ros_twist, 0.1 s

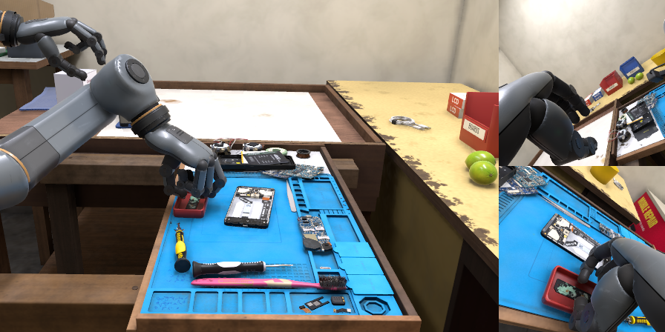R 662 -59 17, 1 0 -100, 80 -60 1, 9, tips 17 27 108, 25 62 109, 6 44 67, -13 41 59. L 541 215 204, 63 -10 -77, -76 13 -64, 30, tips 16 -23 123, 26 -70 125, 6 -70 125, -13 -40 66. Camera 451 -746 353, 39 85 -36, 91 -40 3

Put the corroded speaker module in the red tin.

right_twist: {linear: {x: 0.001, y: 0.002, z: 0.009}, angular: {x: 0.00, y: 0.00, z: 0.00}}
right_gripper: {position: 0.010}
right_thumb: {thumb_x: 0.000, thumb_y: 0.000, thumb_z: 0.000}
right_index: {index_x: 0.000, index_y: 0.000, index_z: 0.000}
right_middle: {middle_x: 0.000, middle_y: 0.000, middle_z: 0.000}
right_ring: {ring_x: 0.000, ring_y: 0.000, ring_z: 0.000}
left_twist: {linear: {x: 0.000, y: 0.000, z: 0.000}, angular: {x: 0.00, y: 0.00, z: 0.00}}
left_gripper: {position: 0.031}
left_thumb: {thumb_x: 0.000, thumb_y: 0.000, thumb_z: 0.000}
left_index: {index_x: 0.000, index_y: 0.000, index_z: 0.000}
left_middle: {middle_x: 0.000, middle_y: 0.000, middle_z: 0.000}
left_ring: {ring_x: 0.000, ring_y: 0.000, ring_z: 0.000}
